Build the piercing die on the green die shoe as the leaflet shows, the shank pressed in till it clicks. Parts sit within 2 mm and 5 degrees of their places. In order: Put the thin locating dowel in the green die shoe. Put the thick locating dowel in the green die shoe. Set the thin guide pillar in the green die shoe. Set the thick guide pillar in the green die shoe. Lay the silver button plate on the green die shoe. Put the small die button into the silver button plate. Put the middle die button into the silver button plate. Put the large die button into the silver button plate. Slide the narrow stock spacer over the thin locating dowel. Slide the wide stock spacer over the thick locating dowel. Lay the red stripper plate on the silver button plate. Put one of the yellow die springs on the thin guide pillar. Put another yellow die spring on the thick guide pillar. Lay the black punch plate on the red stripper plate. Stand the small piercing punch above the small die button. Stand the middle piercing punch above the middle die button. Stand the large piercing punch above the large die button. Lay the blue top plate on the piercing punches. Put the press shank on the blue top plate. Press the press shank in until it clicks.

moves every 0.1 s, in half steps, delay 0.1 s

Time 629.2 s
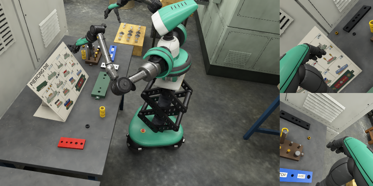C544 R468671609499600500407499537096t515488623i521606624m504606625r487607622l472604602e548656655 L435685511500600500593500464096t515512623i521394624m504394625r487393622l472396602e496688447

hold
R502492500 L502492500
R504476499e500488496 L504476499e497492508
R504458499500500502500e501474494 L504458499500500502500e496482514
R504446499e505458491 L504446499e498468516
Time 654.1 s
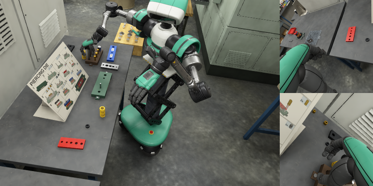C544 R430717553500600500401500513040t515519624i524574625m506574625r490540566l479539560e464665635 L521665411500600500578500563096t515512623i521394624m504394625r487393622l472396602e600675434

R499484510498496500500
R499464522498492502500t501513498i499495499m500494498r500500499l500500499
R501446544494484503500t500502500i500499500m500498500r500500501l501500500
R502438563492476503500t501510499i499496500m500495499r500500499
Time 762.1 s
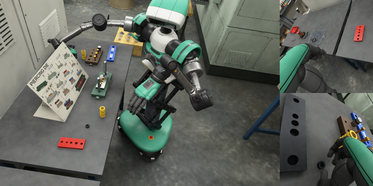C544 R393743567500600500560500580019t517523606i517571608m506544574r490540566l479539560e449666579 L520665397500600500577500563096t515512623i521394624m504394625r487393622l472396602e599676420

R500510500t500503500i500497500
R498522500t501505500i501495500
R498526500
R500520498i501495500
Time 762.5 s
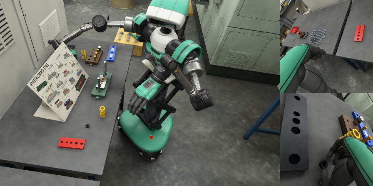C544 R393746567500600500560500580014t517526606i517568608m506544574r490540566l479539560e449667578 L520665397500600500577500563096t515512623i521394624m504394625r487393622l472396602e599676420

R500512500i500495500
Rt500501500i500495500
Rt500502500i500495500
Rt500503500i501495500
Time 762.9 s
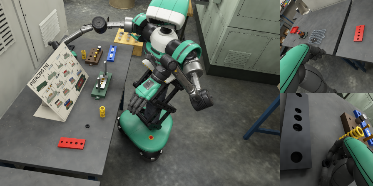C544 R393748567500600500560500580009t518529606i518562608m506544574r490540566l479539560e449669577 L521665397500600500577500563096t515512623i521394624m504394625r487393622l472396602e599676420

Rt500502500i500499500
Rt500500499i500499499m500500499r500500499l500500499
Rm500500498r500500498l500500498
Rm500500497r500500497
Rt500502500i500498500l500501498
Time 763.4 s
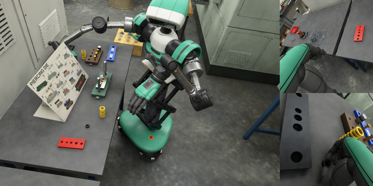C544 R393748567500600500560500580008t517529606i518561608m506544573r490540565l479539559e449669577 L520665397500600500577500563096t515512623i521394624m504394625r487393622l472396602e599676420

hold
hold
hold
hold
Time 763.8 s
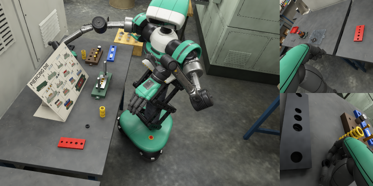C544 R393748567500600500560500580007t518530607i518561608m506544571r490540563l478540557e449669577 L521665397500600500577500563096t515512623i521394624m504394625r487393622l472396602e599676420

R500478500
R500450500
R500420500
R502400500
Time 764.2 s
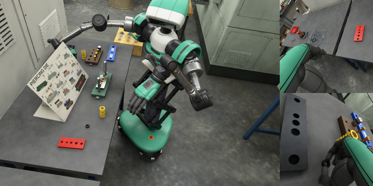C544 R393741567500600500560500580007t518530607i518561609m506544571r490540563l478540557e449666579 L520665397500600500577500563096t515512623i521394624m504394625r487393622l472396602e599676420

R509392495500496500500
R516396486500488500500
R528404471502478500500
R539414460502470500500
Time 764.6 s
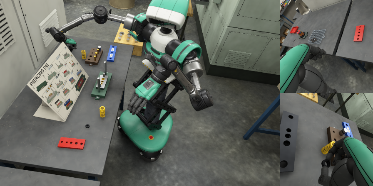C544 R395719564500600499555501584007t518530607i518561609m506544571r490540563l478540557e450655586 L520665397500600500577500563096t515512623i521394624m504394625r487393622l472396602e599676420

R546428455500466500500
R548442453500464500500e513456512
R548452453500464498500e512458501
R546456451500464498500e512462497
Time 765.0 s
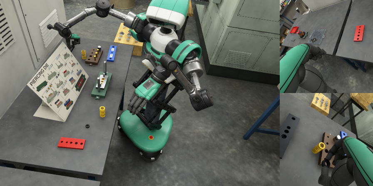C544 R404704554499600500531501595007t518530607i518561609m506544571r490540563l478540557e453645590 L520665397500600500577500563096t515512623i521394624m504394625r487393622l472396602e599676420

R546460451500466498500e511466493
R546464451500464500500e511466491
R548468452500464500500
R548474452500464498500
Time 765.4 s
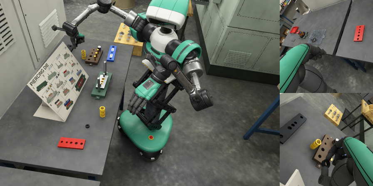C544 R414696543499600500505500600007t518530607i518561609m506544571r490540563l478540557e455637589 L520665397500600500577500563096t515512623i521394624m504394625r487393622l472396602e599676420

R546478453500464498500
R546484453500464500500
R546490451500464500500
R548496452500464498500
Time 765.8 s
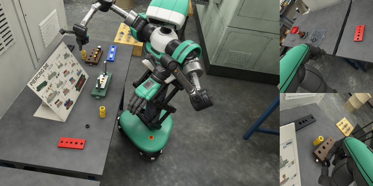C544 R424692533499600500478500597007t518530607i518561609m506544571r490540563l478540557e457633587 L520665397500600500577500563096t515512623i521394624m504394625r487393622l472396602e599676420

R548502452500464498500
R546506451500464500500e505488476
R546512451498464500500e505488472
R546518451498464500500e505490472
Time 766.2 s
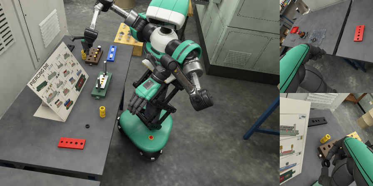C544 R434693522499600500452499588007t518530607i518561609m506544571r490540563l478540557e457631582 L520665397500600500577500563096t515512623i521394624m504394625r487393622l472396602e599676420

R546524453500464498500
R546528453500464500500
R546532451500464500500
R546536451498464500500
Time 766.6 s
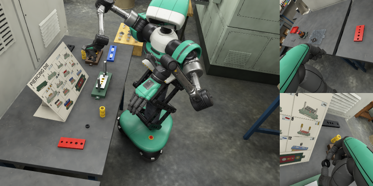C544 R444698511499600500430499572007t518530607i518561609m506544571r490540563l478540557e458630575 L520665397500600500577500563096t515512623i521394624m504394625r487393622l472396602e599676420

R546540451498464498500
R546548453500466498500
R546560453500466500500
R542574457498468500500e502522450
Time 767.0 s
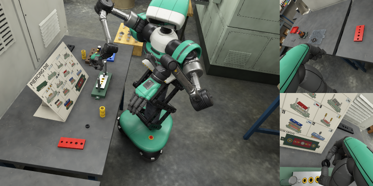C544 R454708500500600501414500551007t518530607i518561609m506544571r490540563l478540557e458632566 L521665397500600500577500563096t515512623i521394624m504394625r487393622l472396602e599676420

R528584469498476500500e501524456
R516584484498486500500e498530464
R507566495e495534475
R500542500e496526485
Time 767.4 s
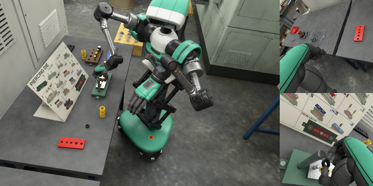C544 R460725494500600500407500537007t518530607i518561609m506544571r490540563l478540557e458637556 L521665397500600500577500563096t515512623i521394624m504394625r487393622l472396602e599676420

R498520502e499510494
hold
R502500500
hold
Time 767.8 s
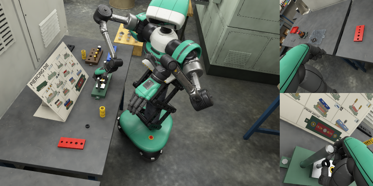C544 R460729494500600500407500537007t518530607i518561609m506544571r490540563l478540557e458640554 L520665397500600500577500563096t515512623i521394624m504394625r487393622l472396602e599676420

hold
hold
R498500502501500504500
R498500500503500508500
R500502500
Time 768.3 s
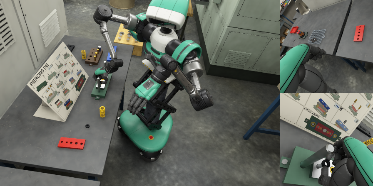C544 R459730494498600500407498537007t518530607i518561609m506544571r490540563l478540557e458640554 L520665397500600500577500563096t515512623i521394624m504394625r487393622l472396602e599676420

R500504500
R500506500
R500508500
R502512500
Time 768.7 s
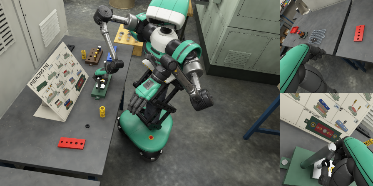C544 R459731494496600501407496537007t518530607i518561609m506544571r490540563l478540557e458641552 L520665397500600500577500563096t515512623i521394624m504394625r487393622l472396602e599676420

R502514500
R500518500
R500520500
R500518500
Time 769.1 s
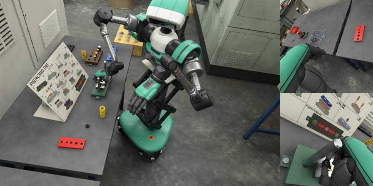C544 R460734494496600501407496537007t518530607i518561609m506544571r490540563l478540557e458642551 L521665397500600500577500563096t515512623i521394624m504394625r487393622l472396602e599676420

R500512500
R500508500
R500506500
hold
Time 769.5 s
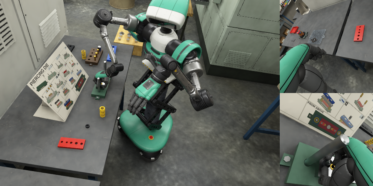C544 R459737494496600501407496537007t518530607i518561609m506544571r490540563l478540557e458644550 L520665397500600500577500563096t515512623i521394624m504394625r487393622l472396602e599676420

hold
hold
Lm500501500
Li498500500m500515500r500508501l500501501
Li496500500m500547485r500538496l502520507
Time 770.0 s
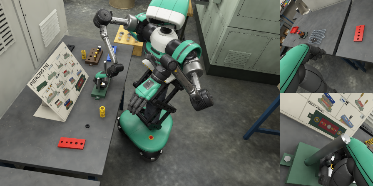C544 R459737494496600501407496537007t518530607i518561609m506544571r490540563l478540557e458644550 L520665397500600500577500563096t515512623i521394624m504394625r487393622l472396602e599676420

Li495500500m501556465r502563471l505552499
Lm502543453r502555450l507563472
Li498500500m502519463r502529451l505543453
Lr501506472l502516460
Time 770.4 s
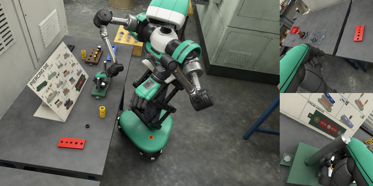C544 R459737494496600501407496537007t518530607i518561609m506544571r490540563l478540557e458644550 L520665397500600500577500563073t515512623i516396624m505454586r489459585l478456591e599676420

Ll500500483
Lr501499497l501500497
Rt500500499i500499499 Lr500500498l501500498
R500498500t501500500i500499500 Lr500500498
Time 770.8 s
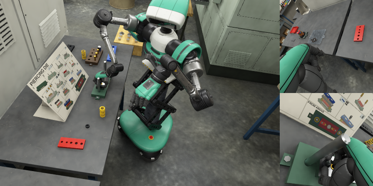C544 R459737494496600501407496537007t518530607i518561609m506544571r490540563l478540557e458644550 L520665397500600500577500563072t515512623i516395624m506457575r490460567l479462563e599676420

Rt500499500i500501500 Lr500500499
R500496500t500498500i500502500 Ll500500499
R500486500t500497500i500503500
R500466502t500497500i500503500 Ll500499499
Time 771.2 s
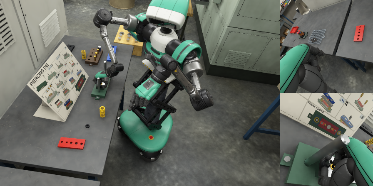C544 R459736494496600501407496537010t518528607i518563609m506544571r490540563l478540557e458644550 L520665397500600500577500563072t515512623i516395624m506457575r490460566l479462561e599676420

R500440502t499492501i499509499m500500501r500500501l500500501
R500412500t499493500i499509499m500500502r500500502
R501400490500496500500m500500503l500500502
R499402476500488500500r500500502
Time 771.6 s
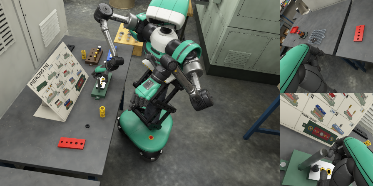C544 R459722494496600501407496537022t517521607i517572608m506544572r491540564l478540558e458638554 L520665397500600500577500563072t515512623i516395624m506457575r490460566l479461560e599676420

R495422457502478498500
R493452439502470498500l501499501
R493480429500466500500t500501500
R493496427498464500500
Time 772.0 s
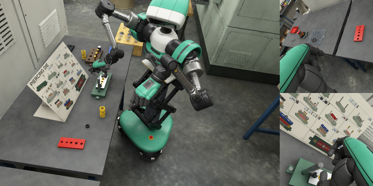C544 R458708484497600501402497520023t517520607i517573608m506544574r491540566l479539559e461632555 L521665397500600500577500563072t515512623i516395624m506457575r490460566l479461560e599676420

R491506426498462498500
R491512426498462498500
R493518427498464500500e510514467
R493522427498464500500
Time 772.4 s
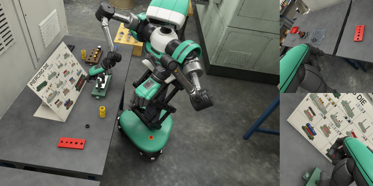C544 R456709466498600500401498489022t517521607i517573608m506544574r491540566l479539559e463635547 L520665397500600500577500563072t515512623i516395624m506457575r490460566l479461560e599676420

R493530427498462500500
R493534427498462498500
R493538427498464498500
R493544427498464500500
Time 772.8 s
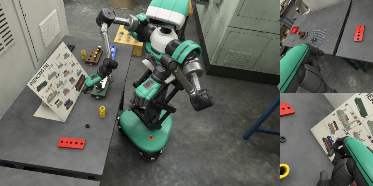C544 R454715452499600500406499466022t517521607i517573608m506544574r491540566l479539559e464640542 L521665397500600500577500563072t515512623i516395624m506457575r490460566l479461560e599676420

R493550427498462500500
R493554427498462500500
R493556427498464500500
R493558427498464498500
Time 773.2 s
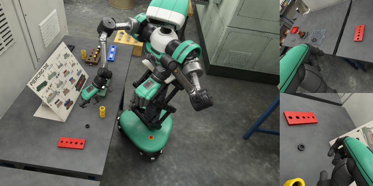C544 R452725436499600500419499441022t517521607i517573608m506544574r491540566l479539559e466650534 L520665397500600500577500563072t515512623i516395624m506457575r490460566l479461560e599676420

R495558427498464498500
R495556429498466500500e544588455
R497550445498474500500e545586463
R498544469498484500500e537564476
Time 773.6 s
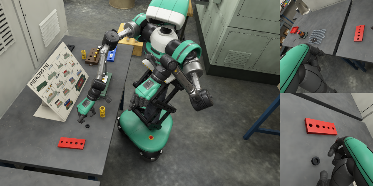C544 R451737421500600501436501423022t517521607i517573608m506544574r491540566l479539559e474666524 L520665397500600500577500563072t515512623i516395624m506457575r490460566l479461560e599676420

R497530488e522538489
R499514496498498502500
hold
hold
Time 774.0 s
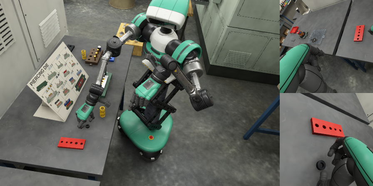C544 R450742419500600500440500420022t517521607i517573608m506544574r491540566l479539559e479675520 L520665397500600500577500563072t515512623i516395624m506457575r490460566l479461560e599676420

hold
R502514500t500505500i500495500
R502526500e508524497
R502528500i500495500e510528497
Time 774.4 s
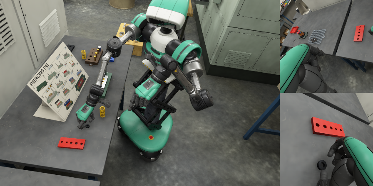C544 R450744418500600500440500420019t517523607i517571608m506544574r491540566l479539559e479676520 L521665397500600500577500563072t515512623i516395624m506457575r490460566l479461560e599676420

R500522500i500495500e510520497
R500512500i500495500
Rt501501500i501495500
Rt501503500i501495500
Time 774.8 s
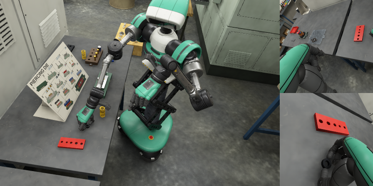C544 R450748418500600500440500420013t517526607i517565608m506544574r491540566l479539559e481680519 L520665397500600500577500563072t515512623i516395624m506457575r490460566l479461560e599676420

Rt501504500i501495500
Rt500500499i500499500
Rt500500499i500499499m500500499r500500499l500500499
Rm500500498r499500498l500500498
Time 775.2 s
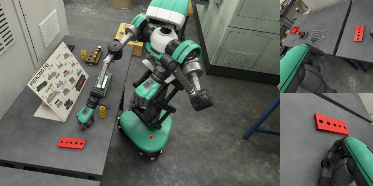C544 R450748418500600500440500420011t518527607i518563608m506544574r491540566l479539559e481680519 L520665397500600500577500563072t515512623i516395624m506457575r490460566l479461560e599676420

Rt500502499i500498499m500500497r499500497
Ri500498500l500501498
hold
hold
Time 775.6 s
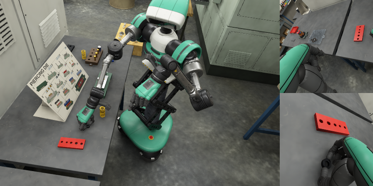C544 R450748418500600500440500420010t518528606i518563607m506544571r490540563l479540557e481680519 L521665397500600500577500563072t515512623i516395624m506457575r490460566l479461560e599676420

hold
hold
R497488506500506500500
R494476513500512500500
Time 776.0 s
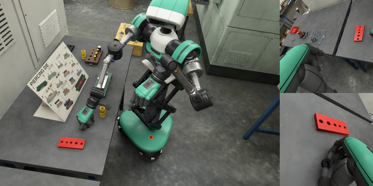C544 R450748419500600500440500420010t518528606i518563608m506544571r490540563l479540557e481680519 L521665397500600500577500563072t515512623i516395624m506457575r490460566l479461560e599676420

R487476523500522500500
R484482530500532500500e474490519
R484488534500536500500
R484492534500536500500
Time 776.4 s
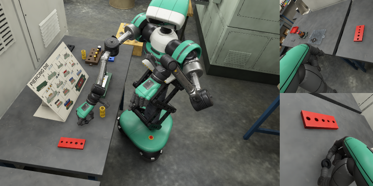C544 R448744424500600499426499433010t518528606i518563608m506544571r490540563l479540557e476677523 L520665397500600500577500563072t515512623i516395624m506457575r490460566l479461560e599676420

R484494532502536500500
R484494532502538500500
R484494534502538500500
R484494534500536500500
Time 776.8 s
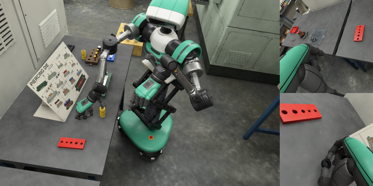C544 R444743431500600500410500456010t518528606i518563608m506544571r490540563l479540557e473675525 L520665397500600500577500563072t515512623i516395624m506457575r490460566l479461560e599676420

R484494534500536500500
R482494534502536500500
R484494532502536500500
R484494532500536500500
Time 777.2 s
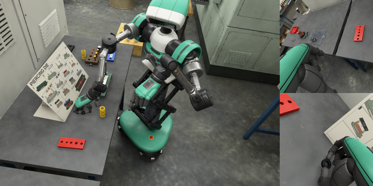C544 R441741438500600500402500482010t518528606i518563608m506544571r490540563l479540557e471674527 L520665397500600500577500563072t515512623i516395624m506457575r490460566l479461560e599676420

R484494534500536500500
R484494534502538500500
R484494532502538498500
R486494533500536498500
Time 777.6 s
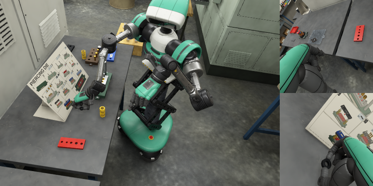C544 R437740445500600500400500510010t518528606i518563608m506544571r490540563l479540557e471674527 L520665397500600500577500563072t515512623i516395624m506457575r490460566l479461560e599676420

R486494535500536500500
R485494537502536500500
R488494535502536500500
R490494535500536500500
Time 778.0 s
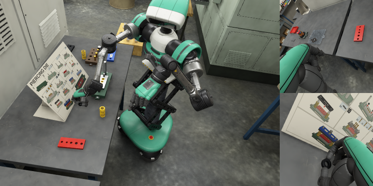C544 R434739453500600500407500536010t518528606i518563608m506544571r490540563l479540557e471674527 L520665397500600500577500563072t515512623i516395624m506457575r490460566l479461560e599676420

R492494535500536500500
R491494537502536500500
R494494535502536500500
R496492536500536500500
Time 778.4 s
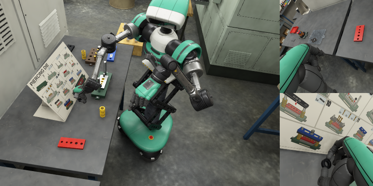C544 R432738461500600500420500560010t518528606i518563608m506544571r490540563l479540557e470674527 L520665397500600500577500563072t515512623i516395624m506457575r490460566l479461560e599676420

R497492538500538500500
R497492538500538500500
R499494538502536498500
R502494534502532498500
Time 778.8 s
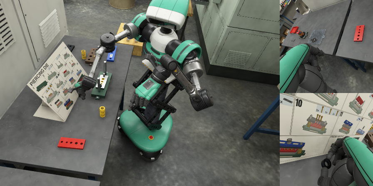C544 R432737469500600499440500580010t518528606i518563608m506544571r490540563l479540557e469674529 L520665397500600500577500563072t515512623i516395624m506457575r490460566l479461560e599676420

R501496522500520500500
R501498508500508500500
hold
hold
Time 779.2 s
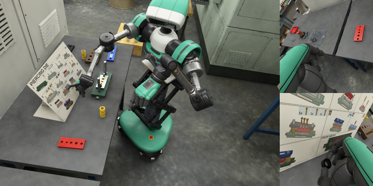C544 R432736472500600500450500587010t518528606i518563608m506544571r490540563l479540557e467674531 L520665397500600500577500563072t515512623i516395624m506457575r490460566l479461560e599676420

R502496514500514500500
R504494531500530500500
R507494539500536500500
R509494539502538500500e484490518
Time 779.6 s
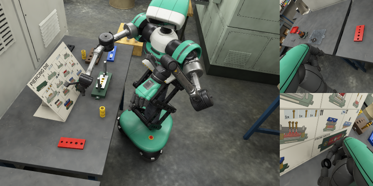C544 R433735476500600500463500593010t518528606i518563608m506544571r490540563l479540557e466674532 L521665397500600500577500563072t515512623i516395624m506457575r490460566l479461560e599676420

R512494536502538500500e486478516
R512492536500536500500e481476520
R514492534500536498500e483478522
R516492534500538498500e483482522
